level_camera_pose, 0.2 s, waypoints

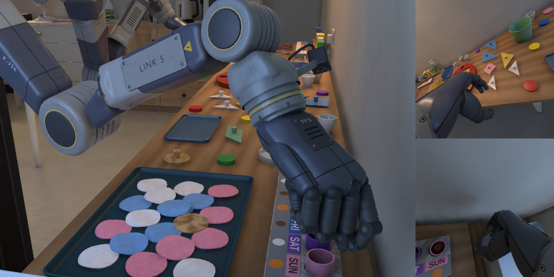R 119 260 393, 0 100 0, 62 0 -78, 11, tips 26 31 109, 17 72 111, 6 43 78, -9 40 67, -21 39 60. L -72 242 1411, 0 100 0, -99 0 -14, 45, tips 16 -17 124, 24 -77 126, 6 -77 125, -10 -41 66, -21 -39 59. Base. Camera 384, 0 35 94, 100 1 0
R530565348500600500562500422011t500500500i500500500m500500500r500500500l500500500 L482560603500600500401500486045t500500500i500500500m500500500r500500500l500500500 B500500500

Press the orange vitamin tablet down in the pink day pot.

R530565348500600500562500421027t540548481i505560496m497576542r494548548l491524536 Lr500500499l500500499
